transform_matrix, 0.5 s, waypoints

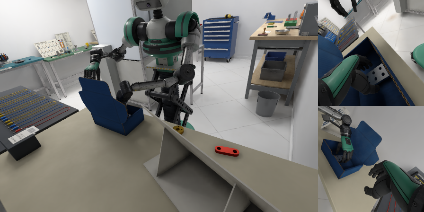R 456 -231 974, 28 17 -94, 82 47 33, 36, tips 15 21 124, 21 72 125, 4 73 125, -13 73 121, -28 75 109. L 522 10 832, -1 0 -100, 0 100 0, 64, tips 15 -7 125, 21 -87 126, 4 -87 125, -13 -87 122, -28 -88 109. Base. Camera 1019 653 1333, -69 -52 -51, -54 83 -11
right matrix: -0.502 0.818 0.282 0.456 0.865 0.471 0.173 -0.231 0.009 0.331 -0.944 0.974; gripper: 0.036; thumb: 0.015 0.021 0.124; index: 0.021 0.072 0.125; middle: 0.004 0.073 0.125; ring: -0.013 0.073 0.121; little: -0.028 0.075 0.109
left matrix: -1.000 0.000 -0.005 0.522 0.000 1.000 -0.001 0.010 0.005 -0.001 -1.000 0.832; gripper: 0.064; thumb: 0.015 -0.007 0.125; index: 0.021 -0.087 0.126; middle: 0.004 -0.087 0.125; ring: -0.013 -0.087 0.122; little: -0.028 -0.088 0.109
base: 0.000 0.000 0.000

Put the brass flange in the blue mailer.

right matrix: -0.502 0.818 0.283 0.455 0.865 0.471 0.173 -0.231 0.008 0.331 -0.944 0.974; gripper: 0.037; thumb: 0.015 0.022 0.124; ring: -0.013 0.073 0.122
left matrix: -0.999 -0.035 -0.008 0.519 -0.035 0.999 0.006 0.023 0.008 0.006 -1.000 0.926; gripper: 0.082; thumb: 0.015 0.001 0.125; index: 0.021 -0.095 0.126; middle: 0.004 -0.095 0.125; ring: -0.013 -0.096 0.122; little: -0.028 -0.096 0.106
